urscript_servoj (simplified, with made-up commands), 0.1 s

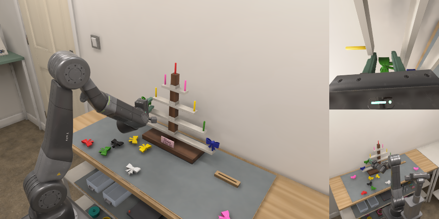R joints 12 27 102 140 46 -64, 650 30 217, 97 26 -2, 0 -6 -100, 35. Torso joints 336. Base. Camera -161 -703 773, 69 55 -48, 63 -78 2
servoj([0.2097, 0.4755, 1.7849, 2.4519, 0.7983, -1.1184])
rq_move(174)
set_torso([0.336])
set_base([0.000, 0.000, 0.0000])

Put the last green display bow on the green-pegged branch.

servoj([0.2183, 0.4636, 1.8022, 2.4452, 0.8069, -1.1164])
rq_move(160)
set_base([0.000, 0.000, -0.0004])
